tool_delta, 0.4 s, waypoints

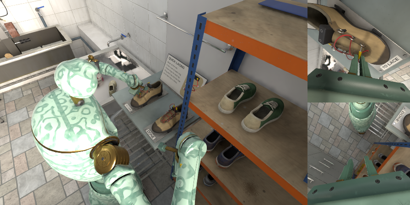R 75 686 245, -17 99 2, 14 1 99, 34. L -135 879 894, 8 92 39, -53 37 -76, 7. Base. Camera 974, -1 74 67, 100 2 0

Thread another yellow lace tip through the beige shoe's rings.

R501501500500501500500 L502499502500503501493 B500500500
